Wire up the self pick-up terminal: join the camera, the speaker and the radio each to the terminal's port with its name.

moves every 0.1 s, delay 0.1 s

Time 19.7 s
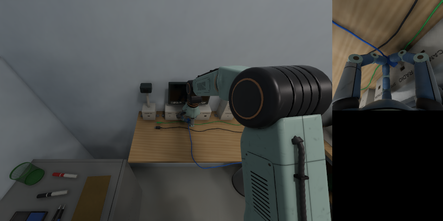C544 R539639369500600506491494599011t500489630i515505633m486504632e550532291 E500544

hold
hold
hold
R500500497
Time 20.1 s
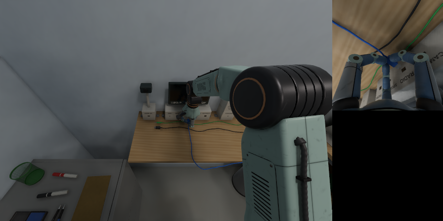C544 R539640368500600506491494599011t500489630i515505633m486504632e550531291 E500544

R500501493
R500501488
R500501483
R500502478
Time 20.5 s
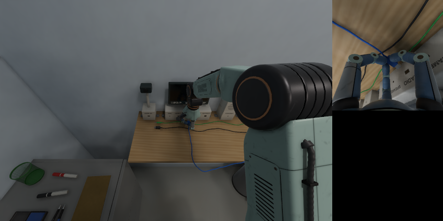C544 R539640364500600506491494599011t500489630i515505633m486504632e550530289 E500544

R500503476
R500503477
R500503479
R500505483498500500500
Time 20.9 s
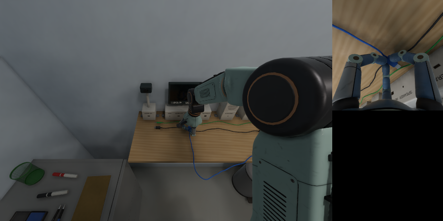C544 R539641354500600506491494599011t500489630i515505633m486504632e550525283 E500544

R500507488497500500500
R500509494497500500500
R500509498497500500500
R500507500497500500500
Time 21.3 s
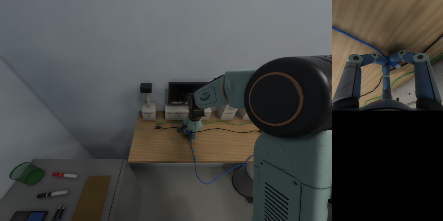C544 R538644349500600503491497600011t500489630i515505633m486504632e550525282 E500544

R500504500498500500500m508499496
Rt500497501i494500497m505501498
Rt500493502i500503499m499504500
Rt500490503i504506500m495506501
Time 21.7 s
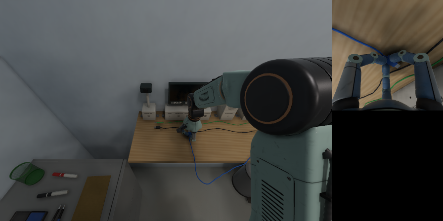C544 R538646349500600500491500600012t500488630i515505633m485504632e550526284 E500544

Rt500492502i505506500m495507501
Rt500495501m496506500
Rm498503500
Ri501500500
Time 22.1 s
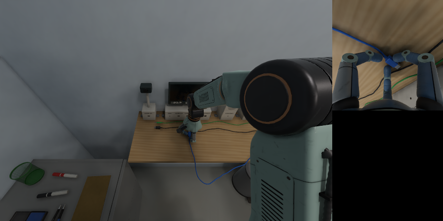C544 R538646349500600500491500600027t500479633i519511632m481511632e550526284 E500544

hold
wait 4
R500497500
R500492500
R501482501
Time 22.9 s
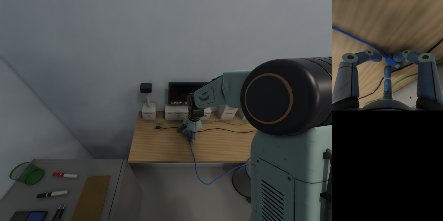C544 R538645349500600500491500600029t500478633i520511632m481511632e550526284 E500544

R502473502
R504466504
R506463505
R506470505
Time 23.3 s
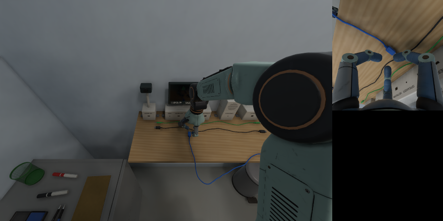C544 R540632350500600500491500600029t500478633i520511632m481511632e551522279 E500544

R504480503
R502490502
hold
hold
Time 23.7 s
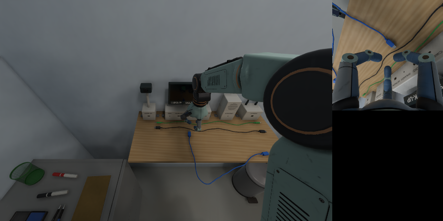C544 R541625352500600500491500600029t500478633i520511632m481511632e552520276 E500544

hold
hold
R499506499500502500500
R497514497500505500500
R495523496500509500500
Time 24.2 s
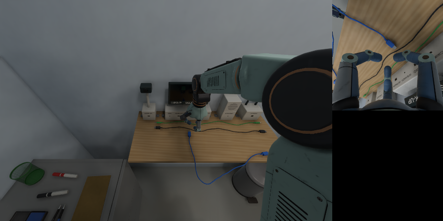C544 R541626352500600500492500600029t500478633i520511632m481511632e552521276 E500544

R494530495500511500500
R494531495500511500500
R495528496500509500500
R497523497
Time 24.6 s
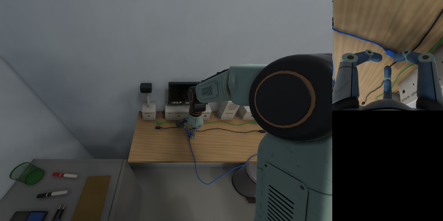C544 R539638349500600499507500600029t500478633i520511632m481511632e551523280 E500544

R499518499
R500511500
R500507500500501500500
R500504500
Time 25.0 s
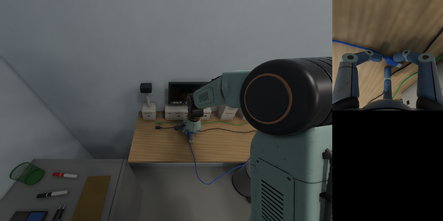C544 R538646349500600499511501599029t500478633i520511632m481511632e550526284 E500544

hold
hold
Rt500505500i496498500m504497500
hold
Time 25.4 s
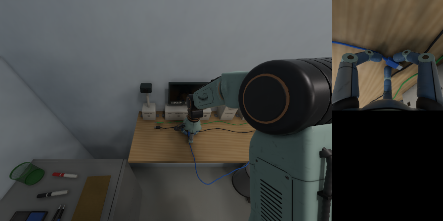C544 R538647349500600499512501599028t500478633i520511632m481511632e550526285 E500544

Rt500505500i496498500
Rt500504500i496498500m504498500
Rt500503500i496498500m504498500
Rt500503500i496498500m504498500
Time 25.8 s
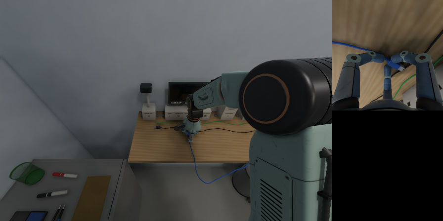C544 R538647349500600499512501599019t500484633i516509633m485509633e550526285 E500544

Rt500501499i497498498m503498498
Rt500504498i493496496m507497496
Rt500504497i492496495m508496495
hold
hold
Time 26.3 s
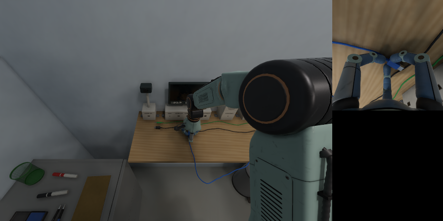C544 R538647349500600499512501599014t500487632i515507633m486507633e550526285 E500544

hold
hold
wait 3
R500497500
R500493500
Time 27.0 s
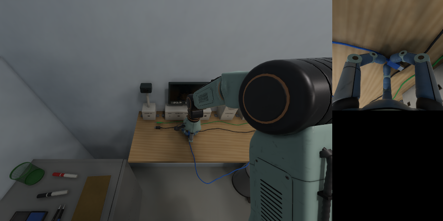C544 R538646349500600499512501599014t500487632i515507633m486506633e550526285 E500544

R500487502501499500500
R500482505501498500500
R500480512502496500500
R499484519503495500500
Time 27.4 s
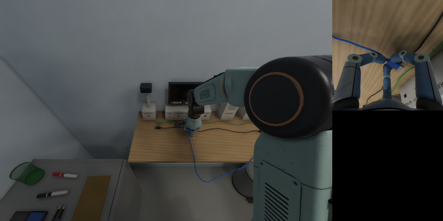C544 R538640351500600501510499600014t500487632i515507633m486506633e550524282 E500544

R499492524503494500500
R500499525502495500500
R500504522501497500500
R500506517
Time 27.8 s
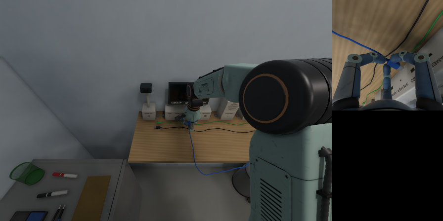C544 R538637361500600504502496600014t500487632i515507633m486506633e550527285 E500544

R500504511
R500502507501500500500
hold
R499501501
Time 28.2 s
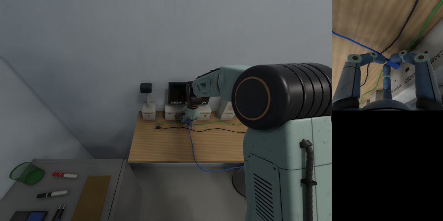C544 R538639365500600505501495600014t500487632i515507633m486506633e550530289 E500544

hold
R500500500
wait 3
R501502502
R502503505
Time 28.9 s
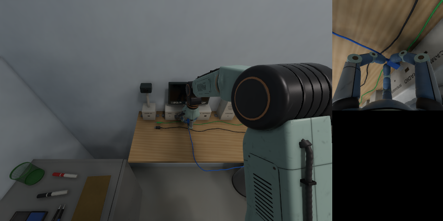C544 R538639365500600505501495600014t500487632i515507633m486506633e549530289 E500544

R502503507
R501501507
R500500506
R500500505
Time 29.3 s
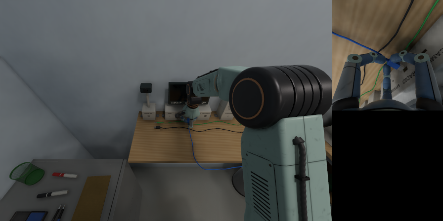C544 R538640368500600505501495600014t500487632i515507633m486506633e550532291 E500544

R501501504
R501501503501499500500
R501499503502499500500
R500497503503500500500
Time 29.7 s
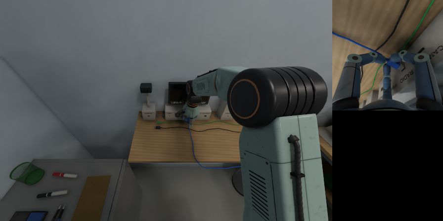C544 R539640370500600505501495600014t500486632i515506633m486506633e550533292 E500544

R500496503503500500500
R500494504504500500500
R500495504504500500500
R500497505505500500500
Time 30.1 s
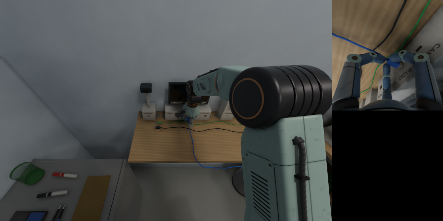C544 R539639371500600510500490600014t500486632i515506633m486505633e550531291 E500544

hold
hold
R500498501505501500500i491498495
R500497500510501500500t500503499i493499496m506500497
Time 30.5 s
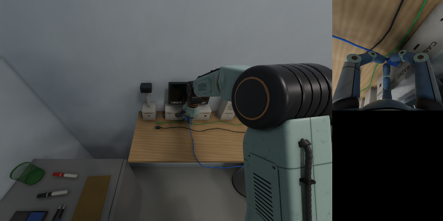C544 R539638371500599514500486599014t500485632i515505633m486505633e550530290 E500544

R500497501512500500500t500500499i497501498m502502499
R500497504511500500500t500498501i499503499m499503500
R500497506507500500500m499503500
R500497507t500499500i499504499m499503500
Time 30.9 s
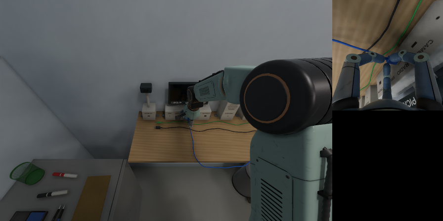C544 R539637372500596528501471596016t500483633i516506633m486506633e550526285 E500544

R500498507t500502499i500502500
R500498507t500505497m500501500
R500498507501500500500
R500499507t500509495i500499500
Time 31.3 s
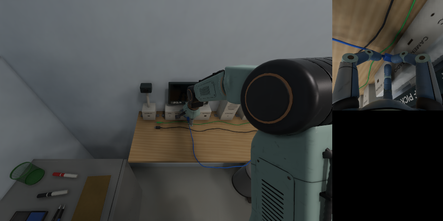C544 R539636374500595530501470595022t500477636i514509632m485509633e550526285 E500544

R500500507502500500500t500511494
Rt500513494
R500500507t500515493
R500501507t500516492
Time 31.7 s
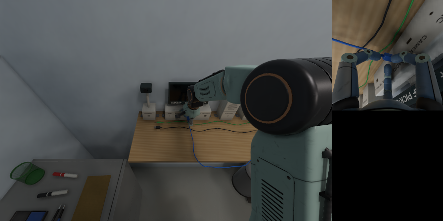C544 R539636374500595531501469595023t500475636i515508632m485509633e550526285 E500544

Rt500517491
Rt500518490
Rt500519489
Rt500516490
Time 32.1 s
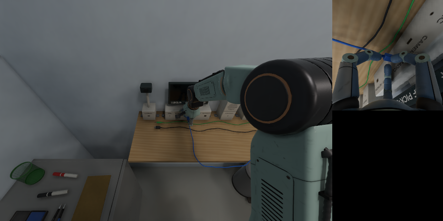C544 R539636375500595531501469595020t500480634i515508632m485509633e550526285 E500544

Rt500516490
R500500507t500512491i504502500m496501500
R500500506t500511491
R500499503
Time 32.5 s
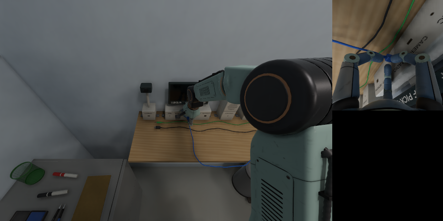C544 R539636374500595531501469595020t500481633i515508632m485509633e550526285 E500544

R500498499t500510492
R500496494t500507493i502501500m498501500
R497493487499497500500t500492504
R493486487499493500500t500488507i501501500m499501500
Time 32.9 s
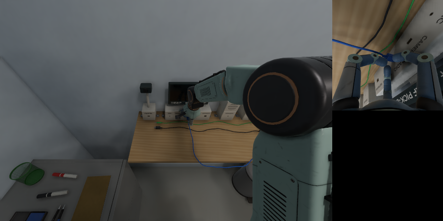C544 R539635372500595532501468595018t500491625i519510632m482510633e550525282 E500544

R485484490497485500500t500489507
R478484495495478499500
R473488498493473498500
R470492500493471498500
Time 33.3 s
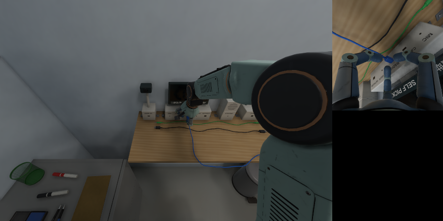C544 R532629368495596528480472594028t500478632i519511632m481511633e550522279 E500544

R469496500493470498500
R468499500494469497500
R468500500495469496500
R469500500495470496500
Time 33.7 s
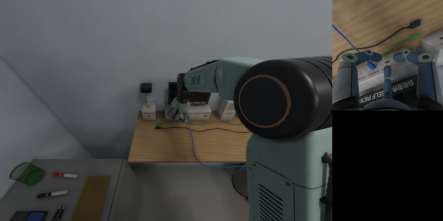C544 R521627368490598516444481581029t500478633i519511632m481511633e546526284 E500544

R469499500495470495500
R469498499496470494500
R470497499497471494500
R472497499498473495500
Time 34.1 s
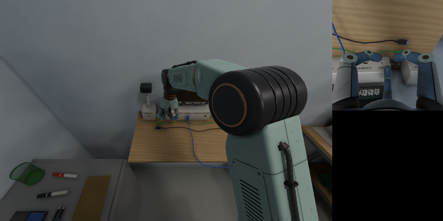C544 R507626367493600504412492548029t500478633i519511632m481511633e538532289 E500544

R479498499499480496500
R487498500500488498500
R494499500500494499500
hold
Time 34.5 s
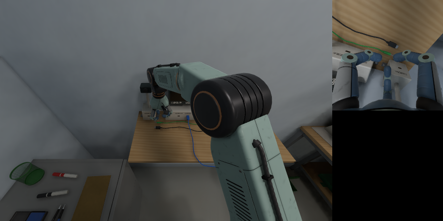C544 R496625367500600500401500512029t500478633i519511632m481511633e532537292 E500544

hold
hold
hold
R501506499500499500500
R501513497499497500500
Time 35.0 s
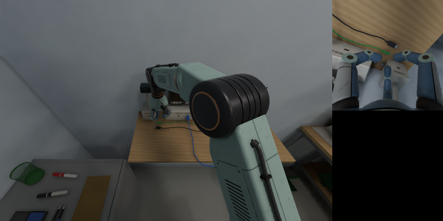C544 R495625367500600500401500510029t500478633i519511632m481511633e532537292 E500544

R502522495499496500500
R502529493499495500500
R502532493499495500500
R502529495500496500500
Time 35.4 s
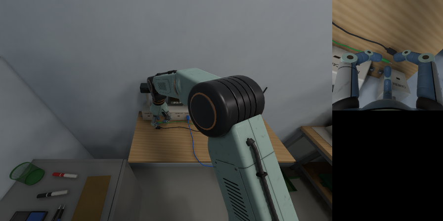C544 R496636364500600498400500504029t500478633i519511632m481511633e531538293 E500544

R501524497
R500518499
R500511497
R501506494
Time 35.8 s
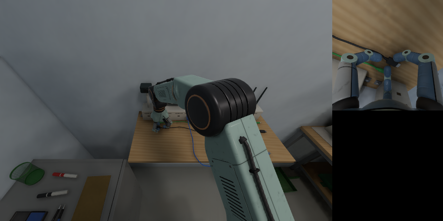C544 R496646363500600499400500501029t500478633i519511632m481511633e530541295 E500544

R501502487
R502500481
R503499478
R503499477
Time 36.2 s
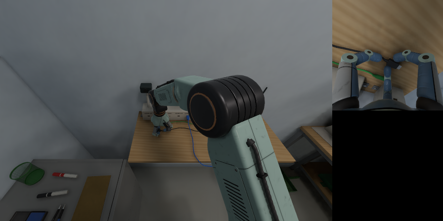C544 R497647357500600499400500501029t500478633i519511632m481511633e531538293 E500544

R503498478
R502495481
R501489490499500499500
R500485501499501499500t500501500i499500500m501500500
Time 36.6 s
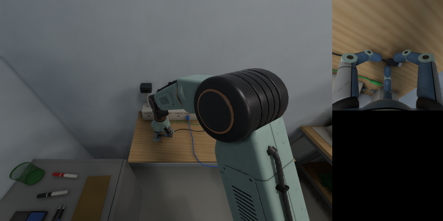C544 R498646348500600499400500501029t500478633i519511632m481511633e533532287 E500544

R499486513499504500500t500504499i496498498m504498498
R498489523499507500500t500503500i497498500m503498500
R497492530499509499500t500504498i495497497m505497497
R496494534498510499500t500499501i501500501m500500501
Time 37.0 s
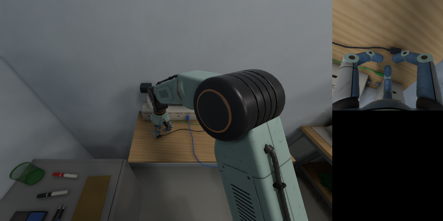C544 R498640353501600498400501507023t500480632i517510632m483510632e533533288 E500544

R497495535499510500500t500503499i496498498m504498498
R498496533499510500500t500498501i502501502m499501501
R498496525499508500500t500500501i501500501
R498498517500505500500t500499501
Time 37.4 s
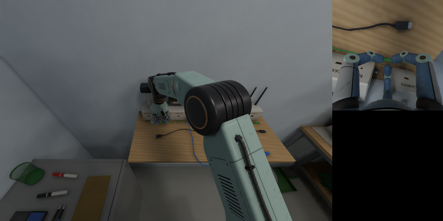C544 R496637369501600494403502524020t500481632i515509631m485509631e530543297 E500544

R499499509
Rm499500501
hold
hold
